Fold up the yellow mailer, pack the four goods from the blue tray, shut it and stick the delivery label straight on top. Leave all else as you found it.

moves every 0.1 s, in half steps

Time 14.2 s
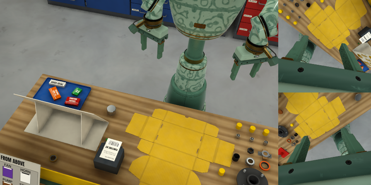C547 R517688478502600495428504569069e502633551 L599689446495600497403494476069e634640513

R502530501e503534499 L501532503500500500500e502532501
R501536503e500540500 L501536503e503538499
R501540503e498542499 L501540503e503542499
R500544500e498544499 L499542502e503542499
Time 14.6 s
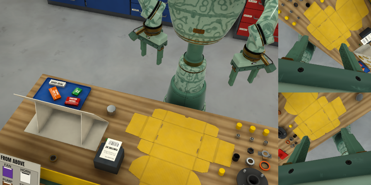C547 R517697478502600495428504569069e502641551 L599697446495600497403494476069e634648512

R500540500e498542499 L500540500e503540499
R499536502e500538500 L500538500e503538499
R501540503e500540500 L502540501e503540499
R501544503e498544499 L502542501e504542498
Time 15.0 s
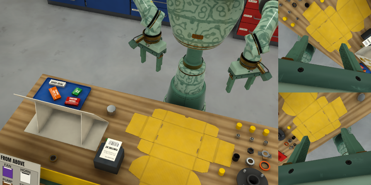C547 R517706478502600495428504569069e501650551 L599706446495600497403494476069e635657512

R502540501e498542499 L502540501e504540498
R500538500e498540499 L500540500e504538498
R499538502e498540499 L499538502e504538498
R499538502e498540499 L501538503e504538498
